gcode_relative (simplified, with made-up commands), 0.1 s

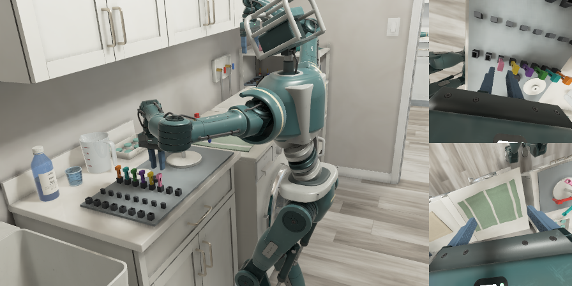R 346 -331 419, 0 0 -100, 0 100 0, 110. L 375 345 114, 0 -1 -100, 100 9 0, 26. Base. Camera -471 1254 680, 51 -77 -37, -85 -53 -6

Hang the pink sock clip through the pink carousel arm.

T2 G91 G1 X-0.1 Y-0.2 Z-0.6
